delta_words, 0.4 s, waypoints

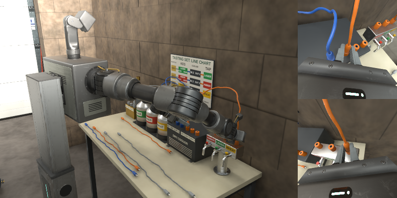R 424 554 1078, 49 53 69, 81 0 -58, 15. L 216 583 1326, 84 53 -6, -7 0 -100, 18. Base. Camera 785, -1 30 95, 100 2 0

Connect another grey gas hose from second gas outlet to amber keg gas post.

R left 1 up 4 near 2 tipaway 0 open 12 L left 3 up 2 tipaway 0 open 10 B500500500
